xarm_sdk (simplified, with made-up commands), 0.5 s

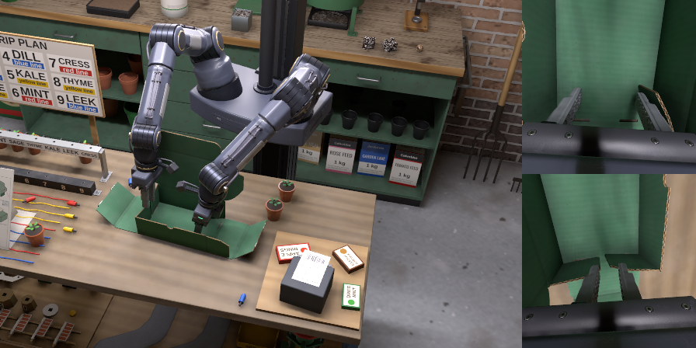R 631 -60 899, 12 3 -99, 98 16 13, 26. L 598 110 849, -5 -23 -97, -99 -14 9, 75. Base. Camera 1687 819 2160, -69 -33 -65, -46 89 4
right.set_servo_cartesian([631.1, -59.7, 899.3, 172.7, -0.3, 99.6])
right.set_gripper_position(199)
left.set_servo_cartesian([597.6, 110.1, 849.1, 175.0, -12.9, -80.7])
left.set_gripper_position(578)
base.move(0.0, 0.0, 0.0)

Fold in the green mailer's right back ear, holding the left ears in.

right.set_servo_cartesian([629.5, -61.3, 890.4, 173.5, -0.1, 99.5])
right.set_gripper_position(210)
left.set_servo_cartesian([615.3, 163.1, 926.3, 175.9, -15.0, -80.6])
left.set_gripper_position(137)
base.move(0.0, 0.1, 0.0)
